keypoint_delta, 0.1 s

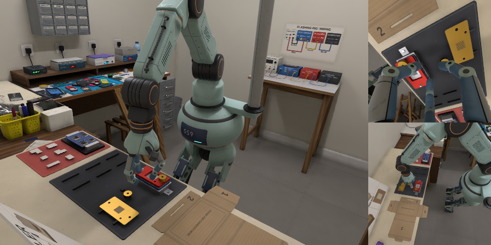R -97 443 599, 0 100 0, -100 0 3, 41, tips 0 -29 147, 25 14 147, -24 15 146. Base. Camera 514, 2 41 91, 100 -6 0

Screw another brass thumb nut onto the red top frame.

R488503495503499509495499489i500500500m500500500 B500500500
